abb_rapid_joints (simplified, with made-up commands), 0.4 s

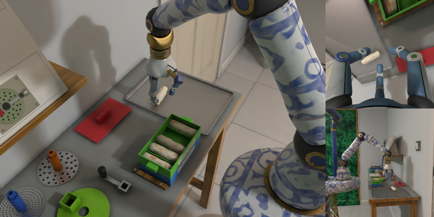R joints -1 31 -18 101 12 51 -57, 518 -100 107, 0 0 -100, 81 59 0, 51, tips 0 -33 147, 29 17 147, -29 17 147. Torso joints 523. Base. Camera 143 491 754, 37 -59 -72, -85 -52 -1
MoveAbsJ [-1.4,30.5,-17.9,100.6,11.6,50.5,-57.5], v10, fine, tool0;
g_MoveTo 50.8;
Set_thumb [0.0,-33.1,146.6];
Set_index [29.4,17.2,147.0];
Set_middle [-28.5,16.7,146.8];
Set_torso [523.2];
Set_base [0.0,0.0,0.0];

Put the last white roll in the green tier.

MoveAbsJ [2.4,42.9,-21.5,87.5,18.0,52.4,-41.6], v200, fine, tool0;
g_MoveTo 50.6;
Set_thumb [0.0,-32.8,145.9];
Set_index [29.4,17.1,147.1];
Set_middle [-28.8,16.9,146.9];
